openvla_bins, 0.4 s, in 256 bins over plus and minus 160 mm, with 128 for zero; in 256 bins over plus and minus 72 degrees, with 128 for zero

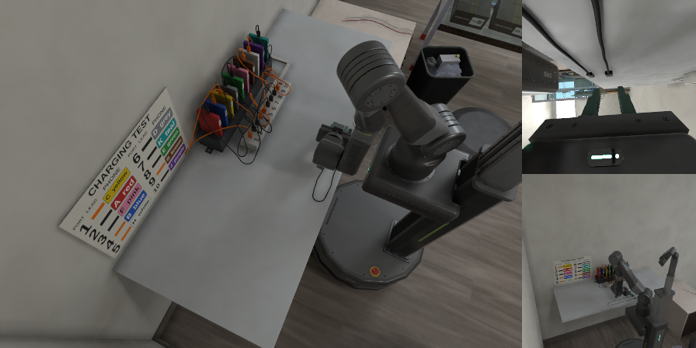R 276 -163 1142, 36 -47 80, -91 -37 19, 32. Base. Camera 991, 0 -46 -89

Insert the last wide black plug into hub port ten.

129 127 130 128 128 128 74 128 128 128
